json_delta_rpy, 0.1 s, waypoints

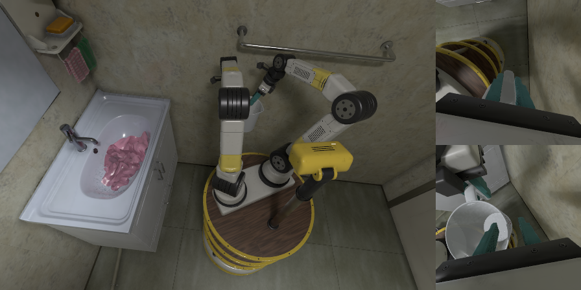R 419 -141 1179, 22 27 -94, 65 -76 -7, 45. L 456 -26 1122, -9 -8 -99, 64 -77 0, 24. Camera -256 407 1978, 50 -27 -83, -41 -91 5

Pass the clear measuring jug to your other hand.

{"right": {"position": {"x": 2.2, "y": 2.4, "z": -12.4}, "rotation": {"roll": 0.1, "pitch": 0.2, "yaw": -0.6}, "grip": 0.27}, "left": {"position": {"x": -0.1, "y": 0.0, "z": 0.0}, "rotation": {"roll": 0.2, "pitch": -0.3, "yaw": 0.0}, "grip": 0.00}}
